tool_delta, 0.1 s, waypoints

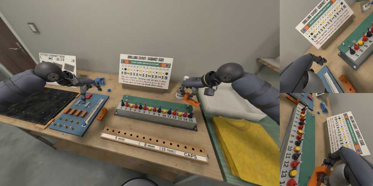R 268 366 397, 14 98 15, -71 0 70, 13, tips 15 31 124, 23 59 125, 6 59 125, -10 43 56, -22 42 51. L -273 365 396, 0 100 0, -42 0 -91, 96, tips 15 12 123, 24 -106 124, 6 -106 125, -10 -40 67, -22 -39 59. Base. Camera 581, 0 66 75, 100 0 0

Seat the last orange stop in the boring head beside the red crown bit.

R501501499500500500488t502522492i498489496m499490495r500500500l501499501 L499502500500499501499t500499501i500500500m500500500r500501500l500500501 B500500470
